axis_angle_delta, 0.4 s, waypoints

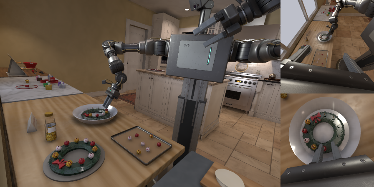R 414 -457 59, 43 -22 -87, -46 -89 -1, 26. L 464 65 477, -7 -83 -55, -95 23 -22, 110. Camera 1078 146 389, -85 -46 -25, -49 87 9

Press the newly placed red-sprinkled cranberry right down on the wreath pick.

right position: 0.2 0.3 1.5; rotation: -0.03 0.99 0.12 0.5; gripper: 2.6
left position: 0.1 -0.1 0.0; rotation: 0.98 0.20 -0.10 0.1
